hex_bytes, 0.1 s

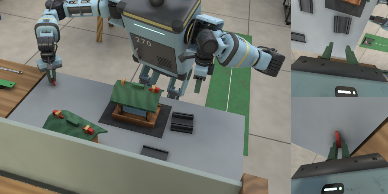R -414 994 1252, 0 100 -1, -86 0 -51, 13. L 267 781 984, 2 100 0, 27 -1 96, 40. Base. Camera 1022, 4 65 76, 100 -6 0

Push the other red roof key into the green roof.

8CA78D74B7FF803785FFF800800800800800800A2D800800800
